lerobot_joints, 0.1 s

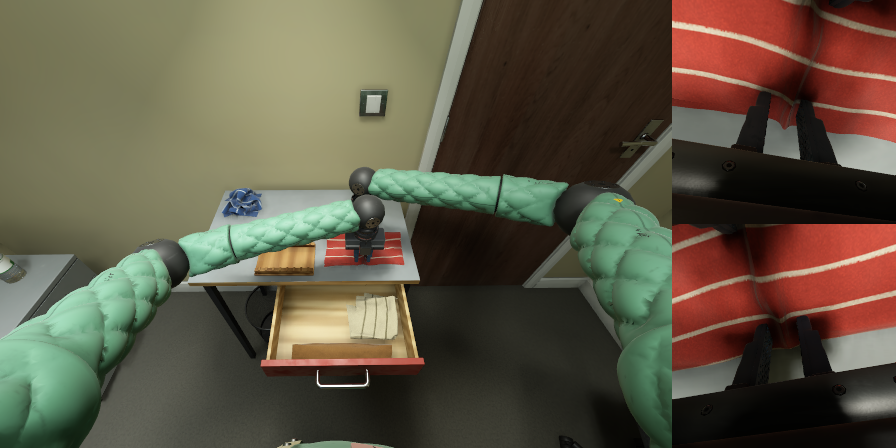R joints 71 32 -94 93 78 -80 -118, 760 -83 815, -10 0 -100, 0 100 0, 26. L joints 54 20 -78 101 54 -94 76, 666 -84 815, 4 0 -100, 0 -100 0, 26. Torso joints 756. Base. Head 0 46. Camera 144 -1 1516, 69 0 -72, 0 -100 0
{"right_j1.pos": 71.3, "right_j2.pos": 32.0, "right_j3.pos": -93.9, "right_j4.pos": 92.8, "right_j5.pos": 77.7, "right_j6.pos": -79.8, "right_j7.pos": -117.6, "right_grip.pos": 23, "left_j1.pos": 54.2, "left_j2.pos": 20.1, "left_j3.pos": -77.7, "left_j4.pos": 101.1, "left_j5.pos": 54.4, "left_j6.pos": -93.7, "left_j7.pos": 75.6, "left_grip.pos": 24, "t1.pos": 756.0, "forward.pos": 0.0, "left.pos": 0.0, "turn_left.pos": 0.0, "pan.pos": 0.0, "tilt.pos": 45.9}

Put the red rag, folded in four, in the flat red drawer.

{"right_j1.pos": 71.1, "right_j2.pos": 32.0, "right_j3.pos": -93.9, "right_j4.pos": 92.5, "right_j5.pos": 78.1, "right_j6.pos": -79.8, "right_j7.pos": -118.0, "right_grip.pos": 17, "left_j1.pos": 54.1, "left_j2.pos": 20.0, "left_j3.pos": -77.9, "left_j4.pos": 100.8, "left_j5.pos": 54.2, "left_j6.pos": -93.5, "left_j7.pos": 75.5, "left_grip.pos": 17, "t1.pos": 755.4, "forward.pos": 0.0, "left.pos": 0.0, "turn_left.pos": 0.0, "pan.pos": 0.0, "tilt.pos": 45.8}
